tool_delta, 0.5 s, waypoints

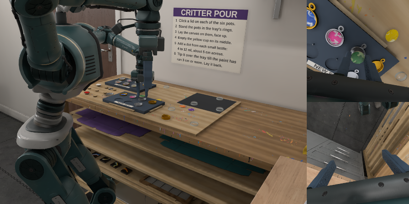R -14 198 760, 0 100 0, -5 0 100, 110. L -48 440 1347, 0 100 0, 98 0 -20, 31. Base. Camera 500, 1 34 94, 100 -2 0

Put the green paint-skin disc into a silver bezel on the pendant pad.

R500500500 L501499514500500500497 B500500500
